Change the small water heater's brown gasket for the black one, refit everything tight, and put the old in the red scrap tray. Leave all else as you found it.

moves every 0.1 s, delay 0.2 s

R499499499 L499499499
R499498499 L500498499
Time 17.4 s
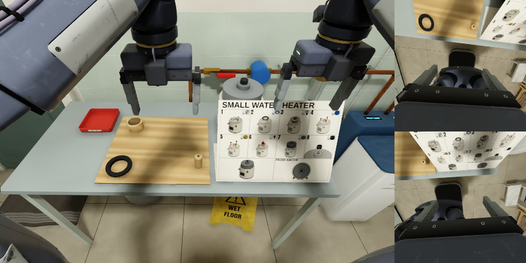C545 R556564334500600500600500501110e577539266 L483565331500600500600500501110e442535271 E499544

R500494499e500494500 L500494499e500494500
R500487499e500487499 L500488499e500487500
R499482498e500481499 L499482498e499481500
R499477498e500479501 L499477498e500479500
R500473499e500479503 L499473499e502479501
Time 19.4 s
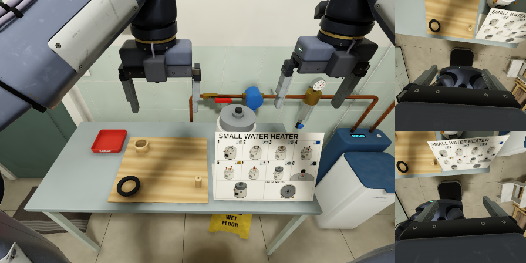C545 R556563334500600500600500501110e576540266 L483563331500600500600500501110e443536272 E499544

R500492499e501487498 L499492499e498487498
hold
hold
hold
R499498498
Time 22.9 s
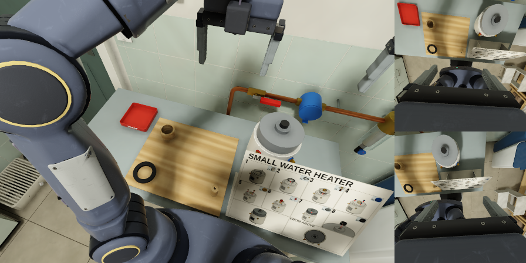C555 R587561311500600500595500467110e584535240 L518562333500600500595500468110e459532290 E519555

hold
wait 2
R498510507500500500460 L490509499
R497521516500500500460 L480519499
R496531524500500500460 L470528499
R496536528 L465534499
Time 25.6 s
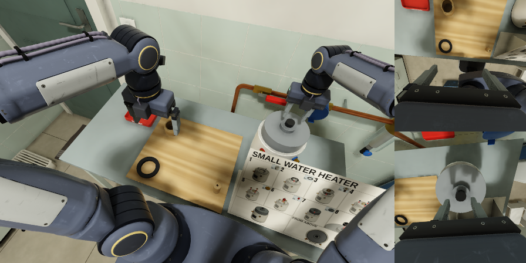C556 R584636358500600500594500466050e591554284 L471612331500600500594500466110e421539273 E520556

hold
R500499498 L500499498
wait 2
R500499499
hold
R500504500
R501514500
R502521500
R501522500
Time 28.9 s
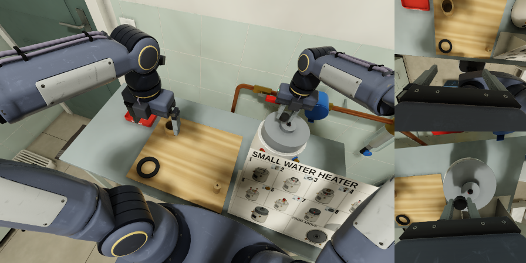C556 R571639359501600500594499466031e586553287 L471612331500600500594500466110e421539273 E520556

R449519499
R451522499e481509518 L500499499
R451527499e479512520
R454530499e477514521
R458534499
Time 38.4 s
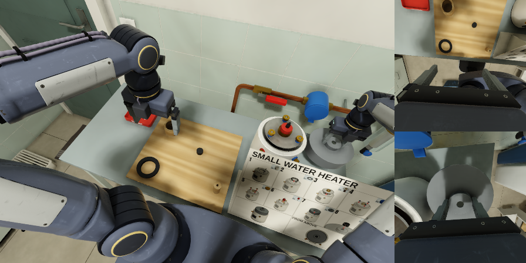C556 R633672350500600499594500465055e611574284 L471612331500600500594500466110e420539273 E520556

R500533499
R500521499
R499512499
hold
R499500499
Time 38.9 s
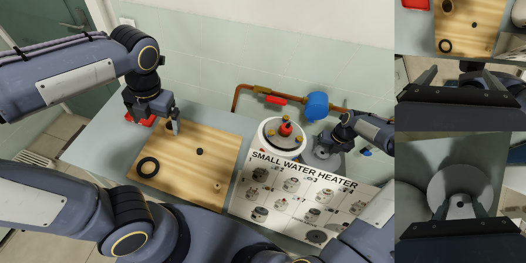C556 R633690350500600499594500466055e614585289 L471612331500600500594500466110e420539273 E520556

hold
hold
R500500499500500500523
hold
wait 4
R499493500
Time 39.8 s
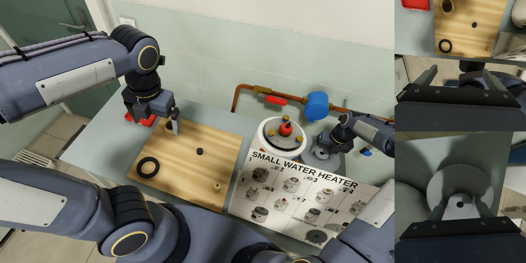C556 R633691350500600499594500466078e614586289 L471612331500600500594500466110e420539273 E520556

R499482500
R497469500501500500482
R493458500
R488454501
R483453502
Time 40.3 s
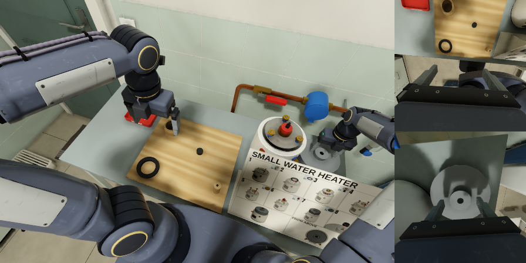C556 R633684350500600500594500465078e613582288 L471612331500600500594500466110e420539273 E520556

R479454503
R477455503
R476456504
R474456504e488482493
R473459504
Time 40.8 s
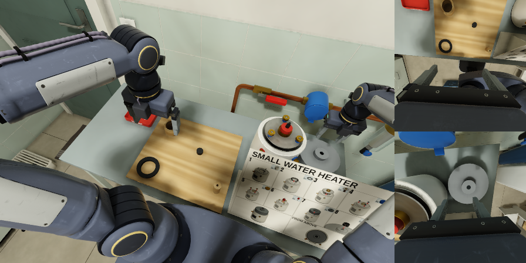C556 R622657352500600501594500466060e605564282 L471612331500600500594500466110e420539273 E520556

R470460504
R466464505
R461469506
R458478506
R455487506
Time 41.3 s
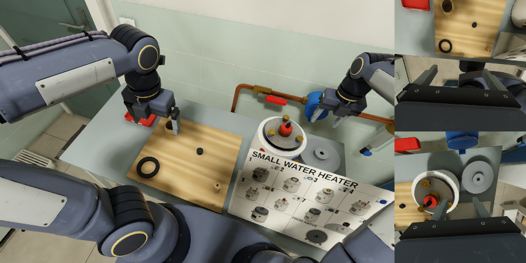C556 R608637355500600500594500465060e599556280 L471611331500600500594500466110e420539273 E520556

R459496505
R469506504
R481515502
R491520500
R497516500
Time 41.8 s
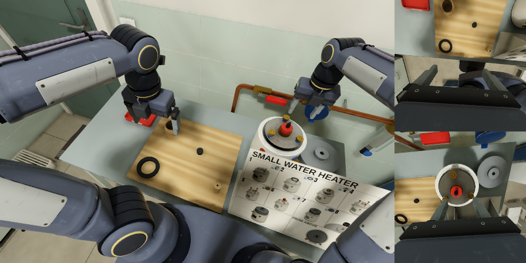C556 R587632358500600500594500465060e591553282 L471611331500600500594500466110e421539273 E520556

R500508499
hold
hold
hold
R500508500
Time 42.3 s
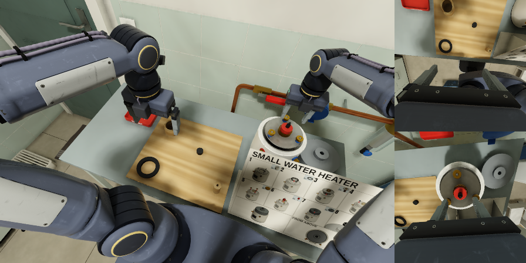C556 R584639358500600500594500465060e591554284 L471611331500600500594500466110e420539273 E520556

R500518500
R501525499
R501526499
R500523499
R500517499
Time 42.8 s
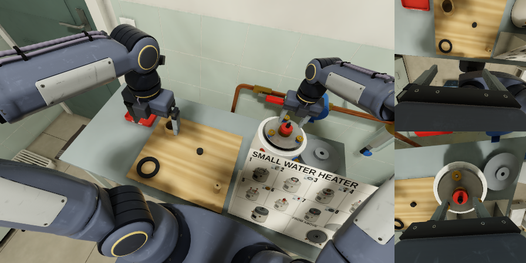C556 R585647359500600500594500466060e591557286 L471611331500600500594500466110e421539273 E520556

R500510498
R500504499e504504502
R500501499
hold
hold
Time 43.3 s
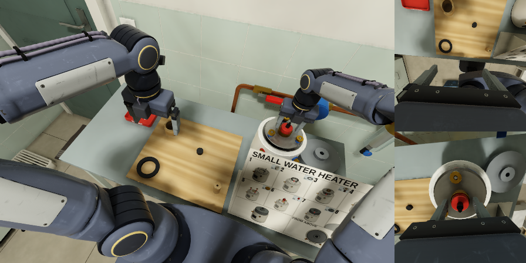C556 R585654359500600500594500465060e593560289 L471612331500600500594500466110e420539273 E520556

R500499499500500500468
hold
hold
hold
hold
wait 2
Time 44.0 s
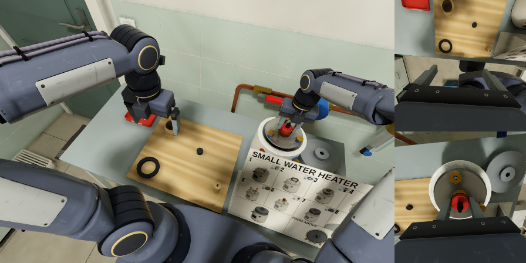C556 R585654359500600500594500466041e593560289 L471612331500600500594500466110e421539273 E520556

hold
R500490499
R500479499
R500470499
R500468499
R499461499
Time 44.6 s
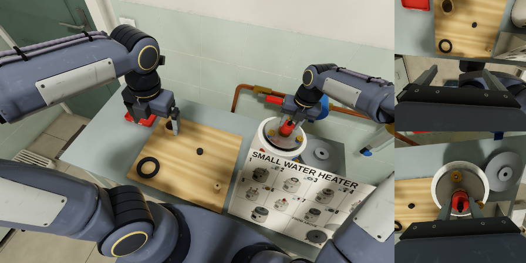C556 R585649359500600500594500465040e592558288 L471612331500600500594500466110e420539273 E520556

R501458498
R507463498
R516473496
R531484494
R544494491
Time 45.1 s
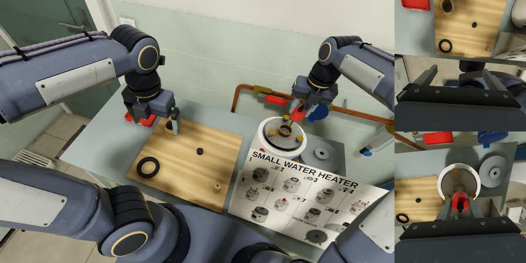C556 R587629358500600500594500466040e591553282 L471612331500600500594500466110e421539273 E520556

R550506490
R551515490
R546524491
R542531491
R538536492e519519503
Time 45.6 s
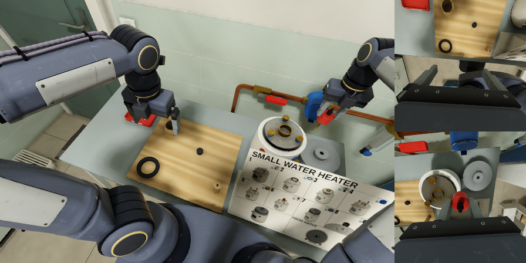C556 R611631354500600500594500466040e597555279 L471612331500600500594500466110e420539273 E520556

R536539492e520522504
R531541494
R526542495
R516538496
R505528498
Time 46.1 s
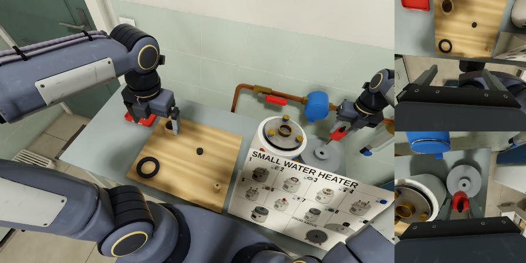C556 R630652351500600500594500466040e607565280 L471611331500600500594500466110e420539273 E520556

R500515498
hold
hold
hold
hold
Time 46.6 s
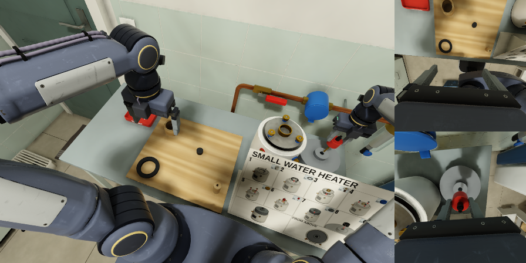C556 R633663350500600500594500466040e610571282 L471611331500600500594500466110e420539273 E520556

R500499500
R500505500
R500514500
R500523500
R500527500
R500528499
R500525499
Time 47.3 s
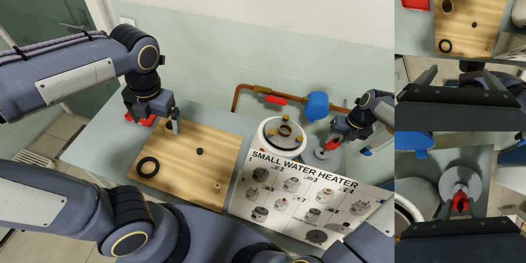C556 R633668350500600500594500466040e611574284 L471611331500600500594500466110e420539273 E520556

R499520499
R499513499
R499507499
R500502499
hold
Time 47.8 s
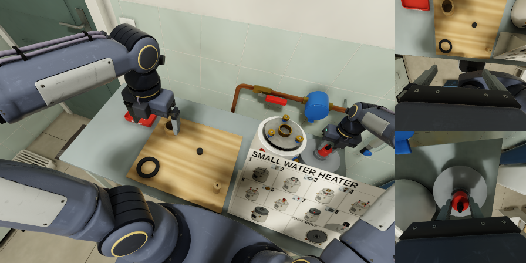C556 R633682350500600500594500465040e613580287 L471611331500600500594500466110e420539273 E520556

hold
R499500499500500500520
hold
hold
hold
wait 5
